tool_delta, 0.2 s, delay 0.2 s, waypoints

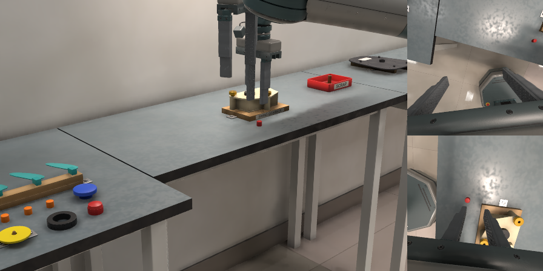R 145 418 1507, 0 100 0, -65 0 76, 41. L 74 262 1216, 0 100 0, 44 0 90, 128. Camera 491, 0 33 94, 100 1 0

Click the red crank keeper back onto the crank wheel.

R514476535500500500500 L500500500500500500500
